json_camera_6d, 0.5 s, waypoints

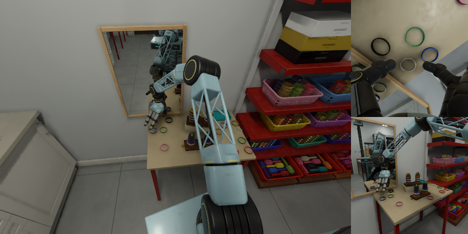R -122 13 1206, 0 73 69, -63 53 -57, 58, tips 0 -42 166, 30 125 156, 0 40 167, -30 124 158. Base. Camera 955, 0 -71 -71
{"arm": {"position": [-0.122, 0.013, 1.206], "rotation": [0.774, 0.436, -0.459, -0.633, 0.529, -0.565], "gripper": 0.058, "thumb": [0.000, -0.042, 0.166], "index": [0.030, 0.125, 0.156], "middle": [0.000, 0.040, 0.167], "ring": [-0.030, 0.124, 0.158]}, "base": [0.000, 0.000, 0.000]}

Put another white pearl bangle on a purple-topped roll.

{"arm": {"position": [-0.167, 0.021, 1.265], "rotation": [0.769, 0.449, -0.455, -0.639, 0.533, -0.554], "gripper": 0.059, "thumb": [0.000, -0.042, 0.166], "index": [0.030, 0.125, 0.156], "middle": [0.000, 0.040, 0.168], "ring": [-0.030, 0.125, 0.157]}, "base": [0.000, 0.000, 0.000]}
